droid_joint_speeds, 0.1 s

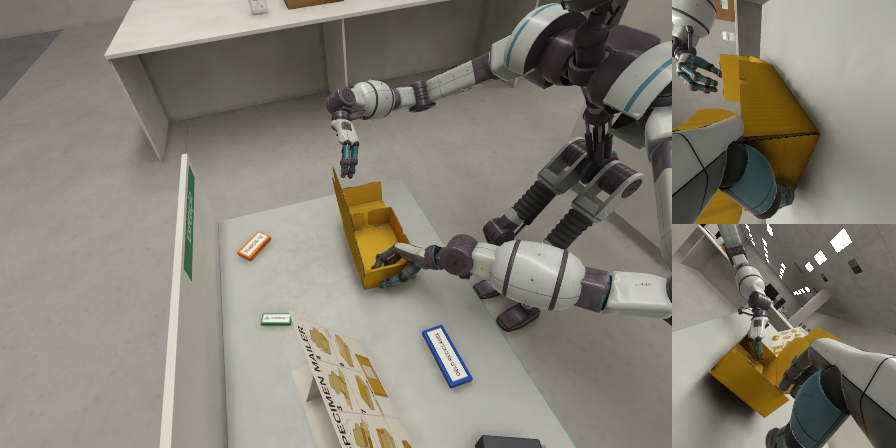R joints 60 47 -21 98 101 -65 -65, 743 -231 150, 32 37 -88, 11 90 42, 56, tips 22 18 153, 30 94 155, 6 94 155. L joints 82 54 -75 107 51 -24 -48, 784 149 26, 79 1 -62, 2 100 4, 6, tips 21 -44 152, 29 -70 154, 6 -72 154. Torso joints 431. Base. Camera 1061 719 904, -19 -68 -71, -94 34 -8

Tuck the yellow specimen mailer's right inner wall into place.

[-0.45, -0.25, 0.41, -0.29, 0.46, 0.17, -0.82, 0.58, 0.000, -0.076, 0.011, 0.000, 0.080, 0.000, 0.000, 0.046, 0.000, 0.00, 0.00, 0.00, 0.00, 0.00, 0.00, 0.00, 1.00, 0.000, 0.000, 0.000, 0.000, 0.000, 0.000, 0.000, 0.000, 0.000, 0.000, 0.000, 0.000, 0.00]
